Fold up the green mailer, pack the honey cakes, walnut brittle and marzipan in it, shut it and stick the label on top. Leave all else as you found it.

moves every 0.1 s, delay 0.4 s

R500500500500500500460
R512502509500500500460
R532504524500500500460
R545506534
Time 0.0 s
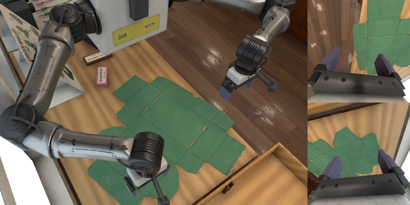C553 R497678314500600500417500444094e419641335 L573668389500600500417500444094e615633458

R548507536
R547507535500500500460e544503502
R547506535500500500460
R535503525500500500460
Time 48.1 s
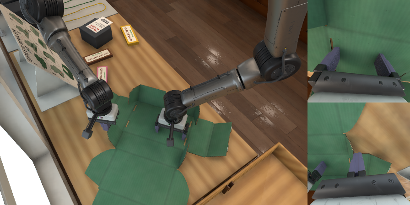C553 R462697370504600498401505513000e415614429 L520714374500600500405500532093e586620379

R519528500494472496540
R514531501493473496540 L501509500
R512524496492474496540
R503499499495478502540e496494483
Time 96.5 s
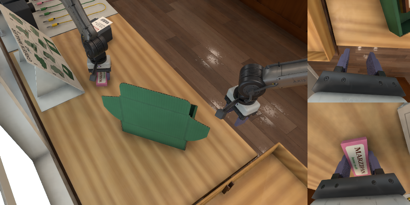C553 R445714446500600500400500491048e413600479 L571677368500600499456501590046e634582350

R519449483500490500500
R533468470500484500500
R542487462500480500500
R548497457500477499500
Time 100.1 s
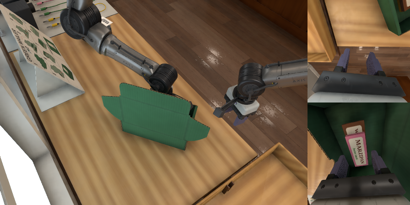C553 R509693386500600499467499405064e442624426 L569675368500600499465501594046e633582348

R449468516500500500500 L462476469504517514500
R450468512499500499500e451471520 L462485465506507517500
R452467498498500495500e451468513 L471500475504502513500
R457468482498500490500 L483514489502500507500
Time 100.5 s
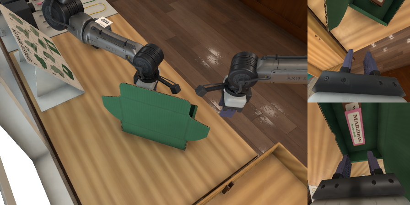C553 R498679390500600500467500405045e426619433 L559663365498600501511500599030e629583339

R467473464496500486500 L493514498
R478480453495500484500
R491498464497500488500
R500513483
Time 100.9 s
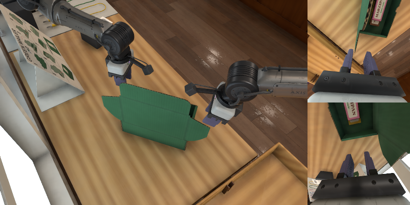C553 R474663395504600498468500405031e405607442 L542655352478597509533499594030e626581328

R503513495499500498500
R501505498
R499501500
hold
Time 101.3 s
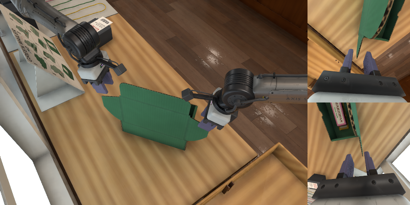C553 R463655379523597493468501405031e394599439 L540659351475596509533499594030e625583328

hold
hold
R504516499 L495516502
R507530498500501500470 L492530503500500500470
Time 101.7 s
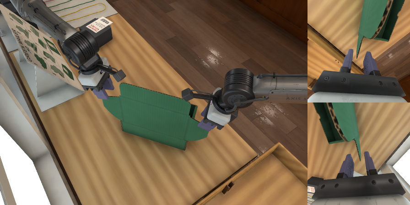C553 R464659378525597492468501405031e395600438 L540659352476597509533499595030e625583328

R505523500 L494523503
R502507500 L498507501
hold
hold
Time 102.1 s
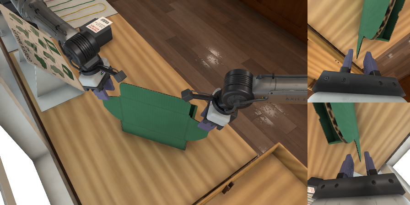C553 R465661378525597492468501405031e396601438 L540661352476597509533499595030e624585329

R500500500
hold
hold
hold
